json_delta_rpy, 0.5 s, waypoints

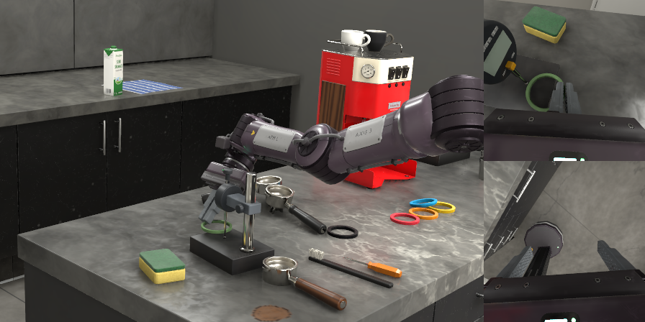R 442 -318 362, 0 0 -100, 0 -100 0, 110. L 505 615 62, -49 47 -73, 70 72 -1, 4. Camera -1127 621 637, 96 -4 -26, -3 -100 5

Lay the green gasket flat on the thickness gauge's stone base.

{"right": {"position": {"x": 0.7, "y": -0.5, "z": -0.4}}, "left": {"position": {"x": -2.6, "y": 1.4, "z": -7.5}, "rotation": {"roll": -0.1, "pitch": 0.0, "yaw": 0.0}, "grip": 0.20}}
